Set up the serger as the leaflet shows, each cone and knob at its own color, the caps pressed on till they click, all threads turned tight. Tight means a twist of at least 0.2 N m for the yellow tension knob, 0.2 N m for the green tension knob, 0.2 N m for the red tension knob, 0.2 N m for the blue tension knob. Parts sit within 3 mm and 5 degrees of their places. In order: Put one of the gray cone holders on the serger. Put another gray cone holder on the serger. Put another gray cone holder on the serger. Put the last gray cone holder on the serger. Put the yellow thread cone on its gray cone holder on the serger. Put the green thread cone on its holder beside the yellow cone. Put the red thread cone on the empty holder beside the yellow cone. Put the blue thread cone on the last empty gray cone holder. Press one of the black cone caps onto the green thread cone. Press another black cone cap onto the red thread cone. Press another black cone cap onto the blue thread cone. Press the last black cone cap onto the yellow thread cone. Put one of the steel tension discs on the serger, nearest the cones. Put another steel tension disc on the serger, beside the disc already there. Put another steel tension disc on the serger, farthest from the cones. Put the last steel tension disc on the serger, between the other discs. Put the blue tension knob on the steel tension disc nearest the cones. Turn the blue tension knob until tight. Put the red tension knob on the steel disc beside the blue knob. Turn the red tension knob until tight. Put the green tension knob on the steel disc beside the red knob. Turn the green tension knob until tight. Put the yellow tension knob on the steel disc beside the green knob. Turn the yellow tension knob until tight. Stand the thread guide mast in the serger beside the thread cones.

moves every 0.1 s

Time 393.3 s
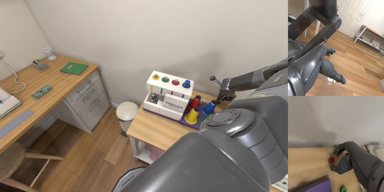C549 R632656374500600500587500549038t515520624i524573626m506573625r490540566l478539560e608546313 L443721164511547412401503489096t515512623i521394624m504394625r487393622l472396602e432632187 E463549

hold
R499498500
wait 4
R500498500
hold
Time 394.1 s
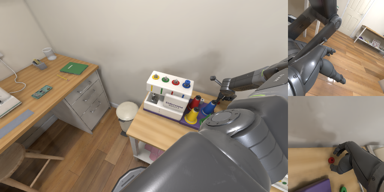C549 R633655374500600500587500549038t515520624i524573626m506573625r490540566l478539560e608545313 L443721164511547412401503489096t515512623i521394624m504394625r487393622l472396602e432632187 E463549

hold
hold
R499509501
R499517501500500499500
R499519501
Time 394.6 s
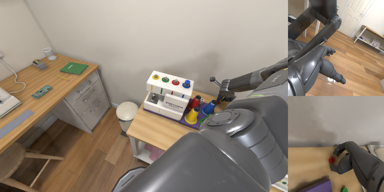C549 R633659374500600500587500549038t515520624i524573626m506573625r490540566l478539560e607548314 L443721165511547412401503489096t515512623i521394624m504394625r487393622l472396602e432632187 E463549

R499511501
R499505500
hold
Ri499500500
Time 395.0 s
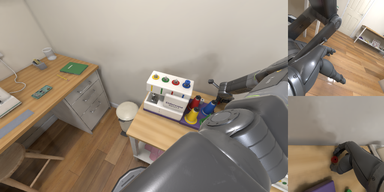C549 R633662374500600500587500549038t515520624i524573626m506573625r490540566l478539560e606550315 L443721164511547412401503489096t515512623i521394624m504394625r487393622l472396602e432632187 E463549

hold
Rt499501500
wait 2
Rt500506500i500494500m500495500
R499499500t500511500i500488500m500489500
Rt500506500i500494500m500494500
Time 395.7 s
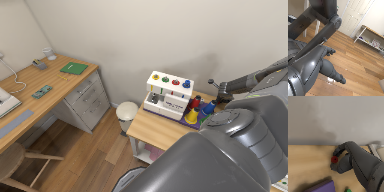C549 R633662374500600500587500549028t515524625i523567626m506568625r490540566l478539560e607550316 L443721165511547412401503489096t515512623i521394624m504394625r487393622l472396602e432632187 E463549

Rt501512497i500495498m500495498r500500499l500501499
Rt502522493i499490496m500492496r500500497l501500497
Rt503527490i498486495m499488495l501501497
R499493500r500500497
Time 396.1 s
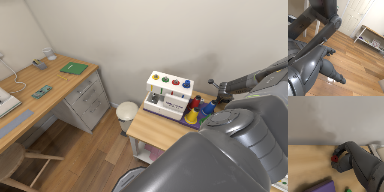C549 R633662374500600500587500549019t515531623i524565625m506565624r490540563l479539557e606550315 L443721164511547412401503489096t515512623i521394624m504394625r487393622l472396602e432632187 E463549

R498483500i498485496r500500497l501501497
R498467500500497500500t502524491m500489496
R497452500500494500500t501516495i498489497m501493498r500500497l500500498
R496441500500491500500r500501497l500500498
